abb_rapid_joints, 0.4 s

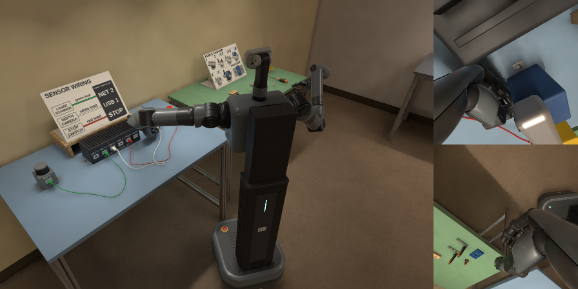R joints 15 39 33 102 71 -113 144, 538 -452 220, 68 69 -27, -27 -10 -96, 26, tips 17 25 124, 25 68 125, 6 68 125, -13 41 66. L joints 26 88 -51 79 140 -46 105, 557 482 44, 68 -70 -21, 17 -12 98, 5, tips 15 -34 123, 24 -56 125, 6 -57 124, -14 -43 56. Torso joints 679. Base. Camera -1068 468 1091, 78 -19 -60, -23 -97 0
T_ROB_R: MoveAbsJ [15.2,39.4,32.6,102.4,71.2,-113.0,143.8], vmax, fine, tool0;
T_ROB_R: g_MoveTo 26.4;
T_ROB_R: Set_thumb [16.7,25.0,123.5];
T_ROB_R: Set_index [25.4,67.7,125.1];
T_ROB_R: Set_middle [5.6,68.1,125.0];
T_ROB_R: Set_ring [-13.1,40.6,66.5];
T_ROB_L: MoveAbsJ [26.4,87.9,-51.1,79.3,140.5,-45.8,104.9], vmax, fine, tool0;
T_ROB_L: g_MoveTo 5.4;
T_ROB_L: Set_thumb [15.2,-34.3,122.8];
T_ROB_L: Set_index [24.2,-55.5,124.7];
T_ROB_L: Set_middle [5.6,-56.9,124.2];
T_ROB_L: Set_ring [-13.5,-42.7,56.4];
Set_torso [678.9];
Set_base [0.0,0.0,0.0];

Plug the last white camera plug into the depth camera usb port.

T_ROB_R: MoveAbsJ [15.4,39.5,32.3,102.1,71.0,-112.9,143.9], vmax, fine, tool0;
T_ROB_R: g_MoveTo 25.9;
T_ROB_R: Set_thumb [16.8,25.5,124.3];
T_ROB_R: Set_index [25.2,67.8,125.1];
T_ROB_R: Set_middle [5.6,68.2,124.9];
T_ROB_R: Set_ring [-13.2,40.6,66.6];
T_ROB_L: MoveAbsJ [26.5,87.9,-51.0,79.2,140.3,-45.1,105.1], vmax, fine, tool0;
T_ROB_L: g_MoveTo 0.0;
T_ROB_L: Set_thumb [23.6,-72.0,103.0];
T_ROB_L: Set_index [22.3,-33.0,113.0];
T_ROB_L: Set_middle [5.6,-41.7,116.3];
T_ROB_L: Set_ring [-13.4,-42.4,56.1];
Set_base [0.1,0.0,0.0];
